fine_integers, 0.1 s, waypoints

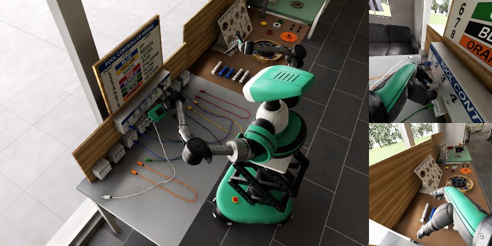R 495 -399 264, 70 1 -71, 1 -100 0, 96, tips 15 -12 123, 21 106 124, 4 106 125, -13 107 122, -28 104 102. L 658 293 208, 70 0 -71, 0 -100 0, 12, tips 15 -27 124, 15 -67 125, 6 -43 74, -10 -40 66, -21 -39 59. Base. Camera -14 975 1353, 32 -52 -79, -85 -53 0
49456,-39921,26357,-29001,-52,-11942,9600,1501,-1212,12304,2109,10573,12421,398,10639,12529,-1253,10679,12159,-2816,10443,10219,65816,29312,20842,-29034,-2,-11957,1239,1478,-2738,12418,1487,-6654,12538,646,-4300,7391,-997,-4032,6580,-2113,-3928,5912,0,0,0

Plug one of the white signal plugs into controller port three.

49443,-39969,26390,-29046,-22,-11901,9600,1492,-1201,12307,2112,10562,12425,393,10631,12533,-1256,10666,12164,-2816,10434,10224,65900,29328,20904,-29103,-8,-11756,588,1478,-3138,12418,1487,-6154,12538,618,-4315,7332,-988,-4011,6554,-2160,-3932,5832,18,-13,-9
